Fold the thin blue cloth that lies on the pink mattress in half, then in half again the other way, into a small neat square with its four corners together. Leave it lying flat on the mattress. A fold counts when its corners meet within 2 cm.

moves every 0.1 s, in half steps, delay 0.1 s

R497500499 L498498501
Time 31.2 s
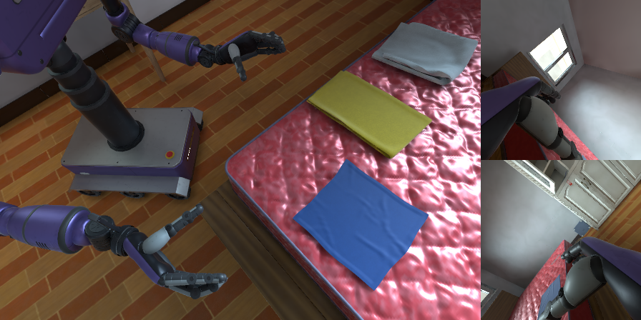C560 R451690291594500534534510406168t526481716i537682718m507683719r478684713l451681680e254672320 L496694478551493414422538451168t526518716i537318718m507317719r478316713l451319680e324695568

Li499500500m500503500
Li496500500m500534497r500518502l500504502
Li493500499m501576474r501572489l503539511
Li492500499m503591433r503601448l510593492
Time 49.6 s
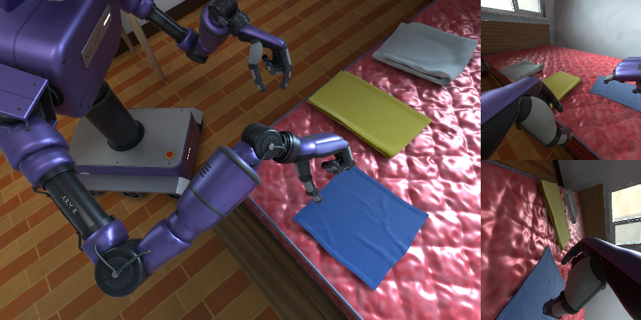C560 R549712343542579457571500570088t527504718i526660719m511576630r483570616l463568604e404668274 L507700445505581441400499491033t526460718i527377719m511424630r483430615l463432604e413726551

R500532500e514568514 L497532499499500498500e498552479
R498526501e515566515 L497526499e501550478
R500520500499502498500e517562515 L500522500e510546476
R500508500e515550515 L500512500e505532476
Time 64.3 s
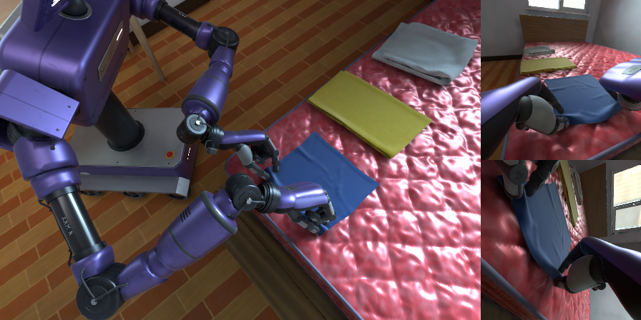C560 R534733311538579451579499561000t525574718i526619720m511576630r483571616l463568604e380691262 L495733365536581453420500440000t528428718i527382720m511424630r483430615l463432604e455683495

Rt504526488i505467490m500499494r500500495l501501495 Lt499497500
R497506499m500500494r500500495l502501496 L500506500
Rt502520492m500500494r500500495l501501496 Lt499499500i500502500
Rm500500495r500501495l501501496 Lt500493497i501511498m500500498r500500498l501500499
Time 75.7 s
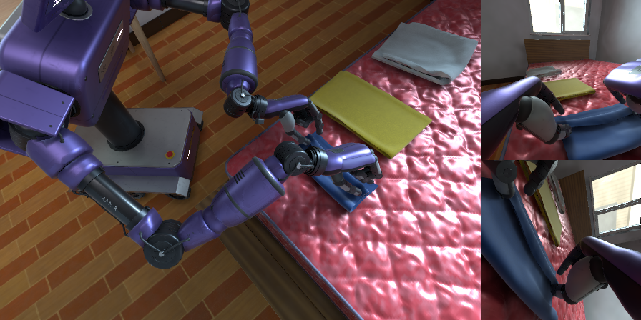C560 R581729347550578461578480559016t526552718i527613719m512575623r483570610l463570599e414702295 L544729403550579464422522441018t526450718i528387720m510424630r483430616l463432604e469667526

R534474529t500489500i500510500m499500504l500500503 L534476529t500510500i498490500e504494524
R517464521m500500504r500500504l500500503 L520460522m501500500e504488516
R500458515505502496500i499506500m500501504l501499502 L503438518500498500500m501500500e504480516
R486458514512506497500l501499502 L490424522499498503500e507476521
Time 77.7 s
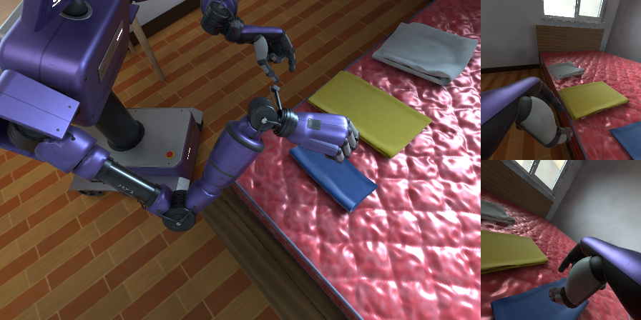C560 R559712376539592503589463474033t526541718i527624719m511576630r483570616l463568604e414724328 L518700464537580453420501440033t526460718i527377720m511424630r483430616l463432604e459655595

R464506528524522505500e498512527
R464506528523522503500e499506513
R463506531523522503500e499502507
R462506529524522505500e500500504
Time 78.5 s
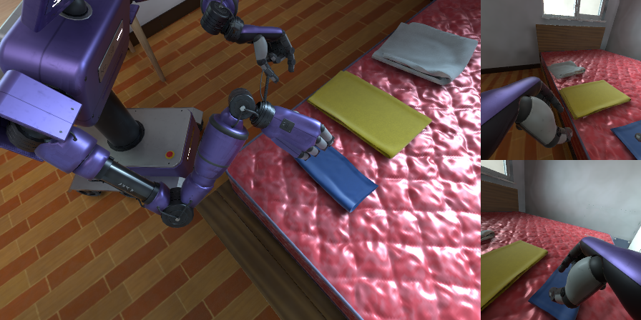C560 R543715389545586525572482432033t526541718i527624719m511576630r483570616l463568604e408731334 L518700464536581454420501440033t526460718i527377720m511424630r483430616l463432604e459655595

R468512527522518506500e494508516
R473514522519514505500e495506513
R477514518515512505500e497502503
R482508514510508504500e502500499
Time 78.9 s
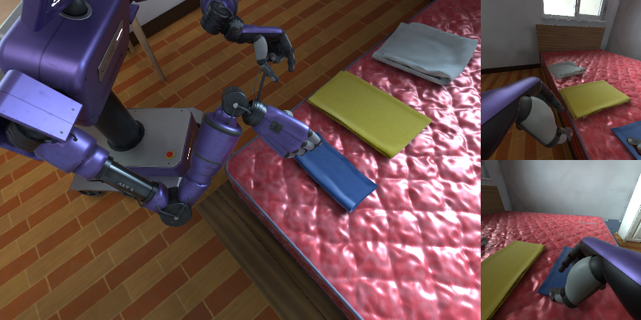C560 R537718395549581533561495421033t526541718i527624719m511576630r483570616l463568604e405733336 L518700464536581454420501440033t526460718i527377720m511424630r483430616l463432604e459655595

R490502508506504504500e504498500
hold
hold
hold
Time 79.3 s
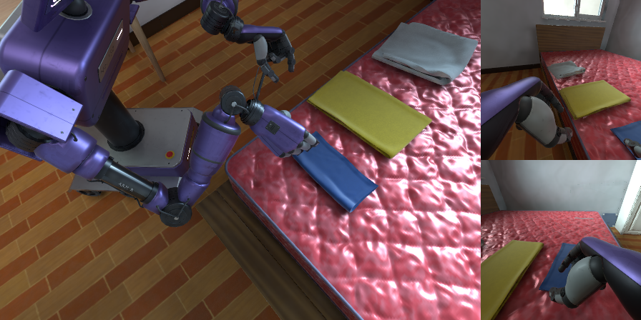C560 R535719396549580535559499419033t526541718i527624719m511576630r483570616l463568604e405734335 L518700464536581454420501440033t526460718i527377720m511424630r483430616l463432604e459655595

hold
hold
R507518491
R513538484
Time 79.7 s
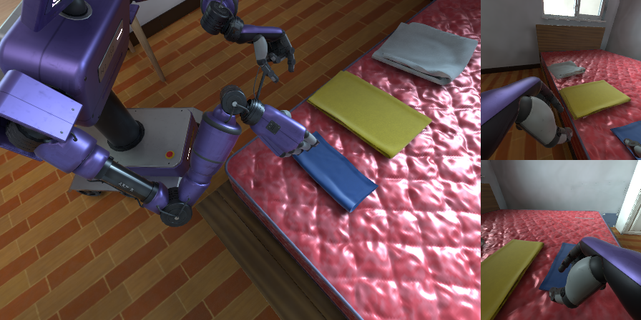C560 R535719396548580535559500419033t526541718i527624719m511576630r483570616l463568604e405733335 L518700464536581454420501440033t526460718i527377720m511424630r483430616l463432604e459655595

R513554484501502502500
R507552491e476514495
R502540495
R498524496
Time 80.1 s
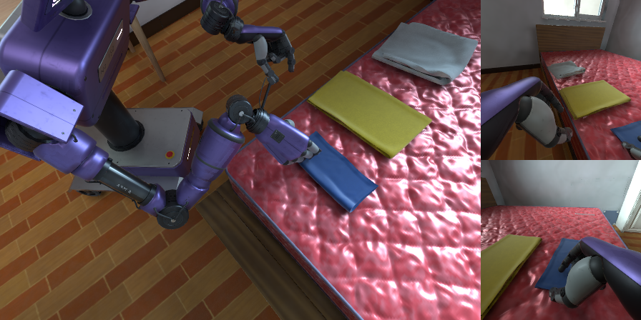C560 R538730394547581535559501419033t526541718i527624719m511576630r483570616l463568604e401736334 L518700464536581454420501440033t526460718i527377720m511424630r483430616l463432604e459655595

hold
hold
R498502501
Ri499500500
hold
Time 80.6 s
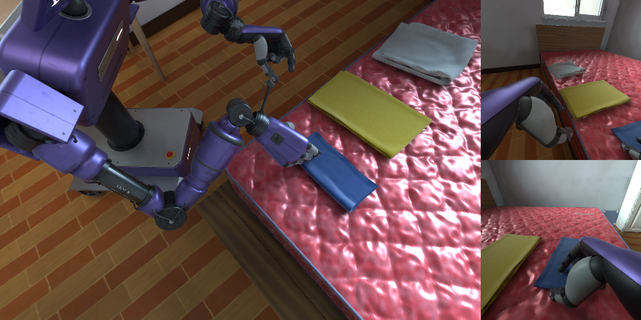C560 R538732393548581534558500419033t526541718i527623719m511576630r483570616l463568604e399737333 L518700464536581454420501440033t526460718i527377720m511424630r483430616l463432604e459655595

R498502501
R500504500
hold
R497504499t500504500i499497500
Rt500505500i500496500
R498506501t500505500
Rt499504500i499495500
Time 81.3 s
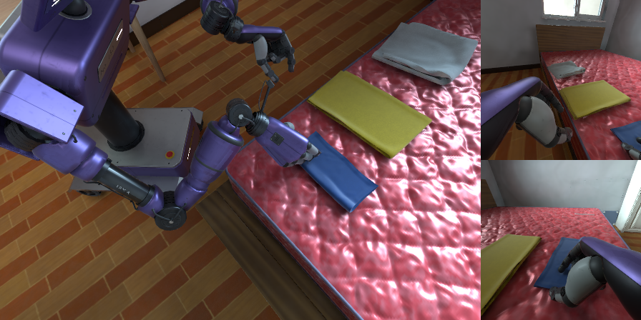C560 R538732393548581534558499419029t527544718i527622719m511576630r483570616l463568604e399737333 L518700464536581454420501440033t526460718i527377720m511424630r483430616l463432604e459655595

Rt499504500
Rt500504500i499500500
Rt500504500
Rt500503500
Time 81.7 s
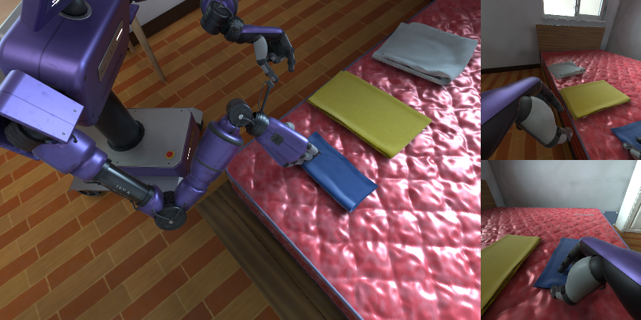C560 R538732393549581534558499419024t526549718i527621720m511576630r483570616l463568604e399737333 L518700464536581454420501440033t526460718i527377720m511424630r483430616l463432604e459655595

Rt500503500
Rt500503500
R498506501t500503500
Rt500503500
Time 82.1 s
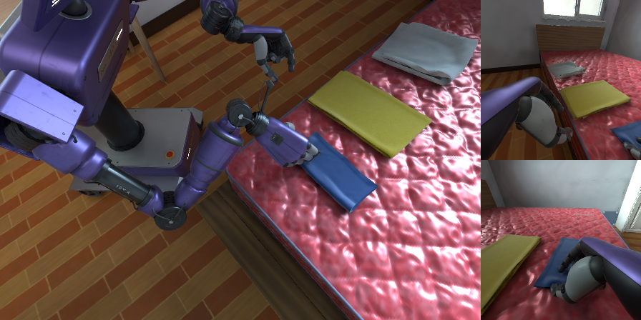C560 R538732393549581534558499419020t527553718i527622720m511576630r483570616l463568604e399737333 L518700464536581454420501440033t526460718i527377720m511424630r483430616l463432604e459655595

Rt500503500
Rt500503500
Rt499503500
R498508501t499503500
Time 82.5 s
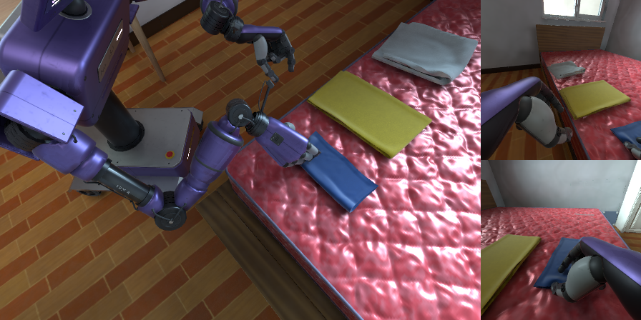C560 R538732393549581534558499419016t527557718i527622720m511576630r483570616l463568604e399737333 L518700464536581454420501440033t526460718i527377720m511424630r483430616l463432604e459655595

Rt500503500
R498506501t500503500
Rt500503500
Rt500503500
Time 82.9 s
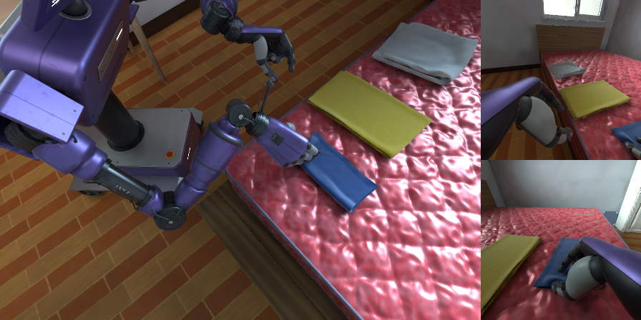C560 R538732393549581534558499419013t526560718i527622720m511576630r483570616l463568604e399737333 L518700464536581454420501440033t526460718i527377720m511424630r483430616l463432604e459655595

Rt500503500
Rt499503500
Rt499503500
Rt500503500
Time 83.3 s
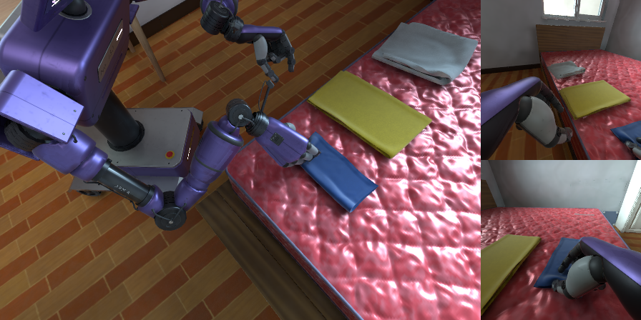C560 R538732393549581534558499419009t526564718i527622720m511576630r483570616l463568604e399737333 L518700464536581454420501440033t526460718i527377720m511424630r483430616l463432604e459655595

Rt500503500
Rt500503500
Rt500503500
R498508501t500504500
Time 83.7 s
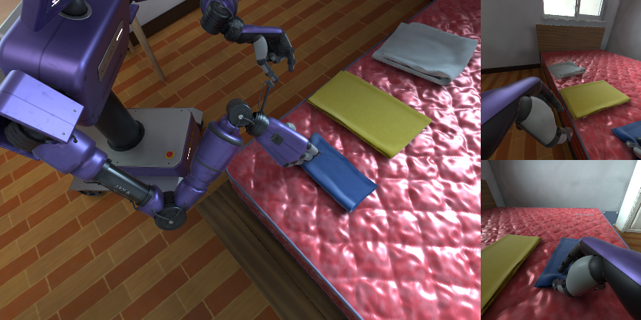C560 R538732393549581534558499419006t526567718i527622720m511576630r483570616l463568604e399737333 L518700464536581454420501440033t526460718i527377720m511424630r483430616l463432604e459655595

hold
Rt499504500
R498506501t499504500
hold
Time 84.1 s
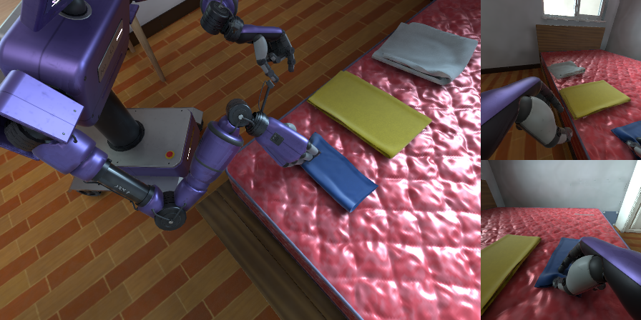C560 R538732393549580534558499419002t527571718i527622720m511576630r483570616l463568604e399737333 L518700464536581454420501440033t526460718i527377720m511424630r483430616l463432604e459655595

Rt500504500
Rt501509496i501489498m500500498r500501498l500500498
Rt502520492i502477495m500499494r500500495l501501495
Rt503526488i504469491r500500495
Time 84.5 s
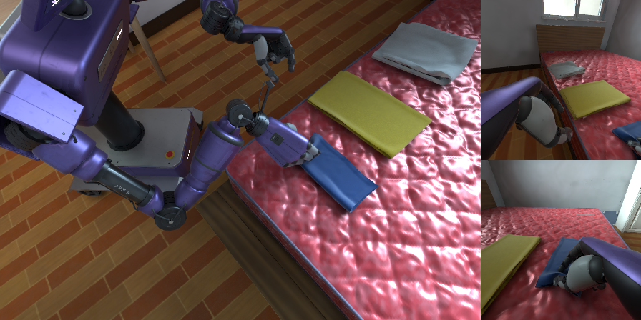C560 R538732393549581534558499419000t527577717i527621720m511576630r483570615l463568604e399737333 L518700464536581454420501440033t526460718i527377720m511424630r483430616l463432604e459655595

R497506503m500500494r500500495l501501496
Rt502519492m500500494r499500495l501501496
Ri502477493m500500494r499501495l501501496
Rm500500495r500501495l501501496
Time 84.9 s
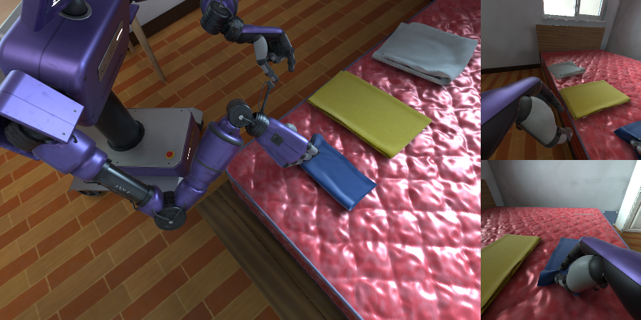C560 R538733393548581534558499419000t528584714i529613718m511576621r483570608l463570597e399737333 L518700464536581454420501440033t526460718i527377720m511424630r483430616l463432604e459655595

Rm500500495r500501495l500501496
R500496500500500500500m500500495r500501495l500501496
R501486497501500502500m500501495r499501496l500501496
R504474494502500504500m500502497r499502497l500501497
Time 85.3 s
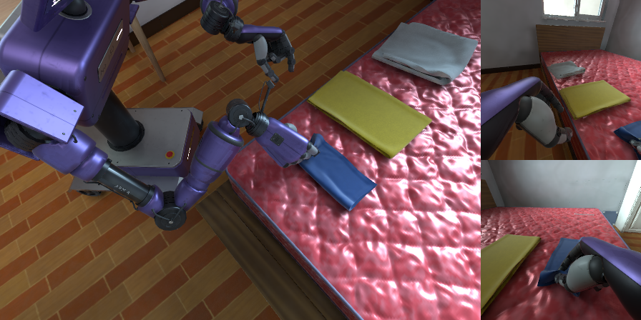C560 R538732393549581534558499419000t528584714i528613718m511576614r483571602l462572592e399737333 L518700464536581454420501440033t526460718i527377720m511424630r483430616l463432604e459655595

R512454486m500502498r499502498l500501498
R515444479m500502498r500503499e534474494
R517442473t502519492r500503499
R520446470
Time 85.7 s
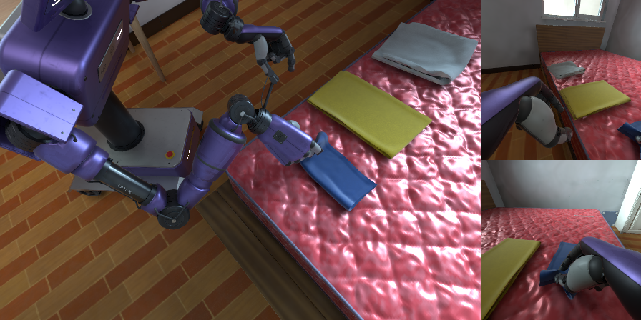C560 R540724390548581534558500419000t527584714i527613718m511578610r482573599l461573589e404733333 L518700464536581454420501440033t526460718i527377720m511424630r483430616l463432604e459655595

R522454469r499501499
R520462474
R511478485
hold
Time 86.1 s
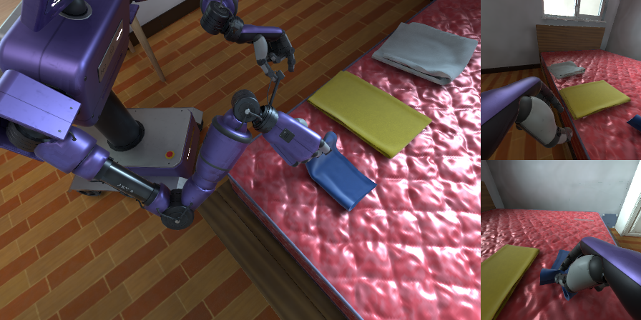C560 R545714384547581535558501419000t527584714i527613718m511579609r482575598l461573589e410728331 L518700464536581454420501440033t526460718i527377720m511424630r483430616l463432604e459655595

hold
R498498501
hold
hold
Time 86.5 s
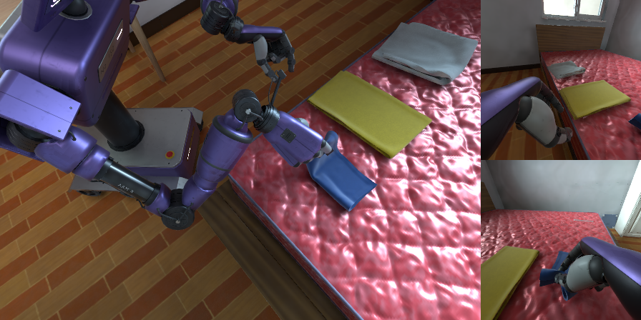C560 R545714383547581534558501419000t527584714i527613718m511579609r482575598l461573589e411728331 L518700464536581454420501440033t526460718i527377720m511424630r483430616l463432604e459655595

hold
hold
hold
hold
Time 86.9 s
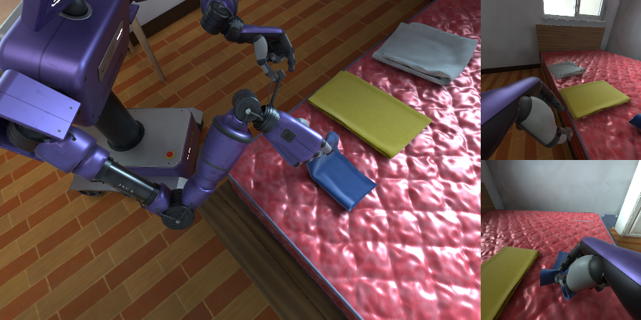C560 R545714383547581534558500419000t527584714i527613718m511579609r482575598l461573589e411728331 L518700464536581454420501440033t526460718i527377720m511424630r483430616l463432604e459655595

hold
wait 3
R510502483
R525506466e498494479
R536510450499500498500e497492473
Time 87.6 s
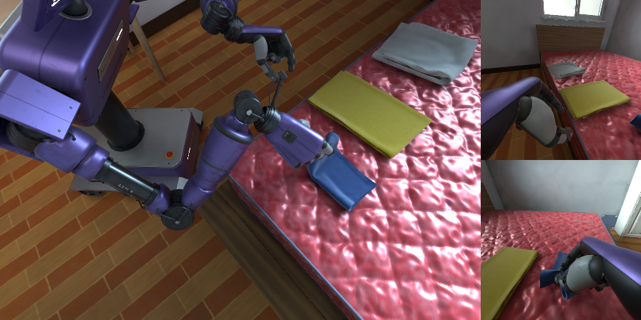C560 R547714381547581534558500419000t527584714i527613718m511579609r482575598l461573589e410728331 L518700464536581454420501440033t526460718i527377720m511424630r483430616l463432604e459655595

R538512445e496494476
R539518443e493496477
R539524443e489500479
R539528443500502496500e488502481
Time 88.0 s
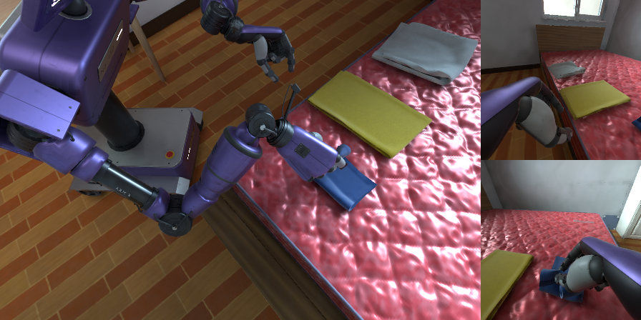C560 R556718369547582534559500419000t527584714i527613718m511579609r482575598l461573589e411725324 L518700464536581454420501439033t526460718i527377720m511424630r483430616l463432604e459655595

R539534443e486504482
R531530455e489506489
R519520468500504494500e490506496
R506508484
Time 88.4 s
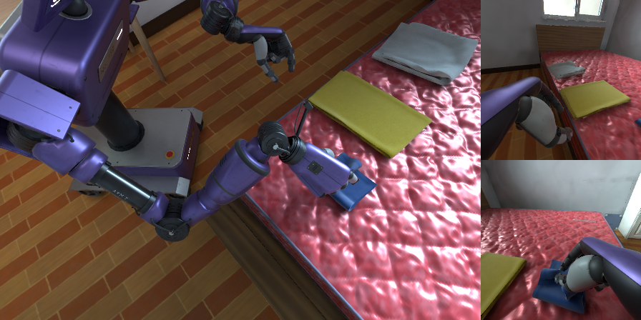C560 R564725359547581535559501419000t527584714i527613718m511579609r482575598l461573589e409724320 L518700464536581454420501440033t526460718i527377720m511424630r483430616l463432604e459655595

R500500494
hold
hold
hold
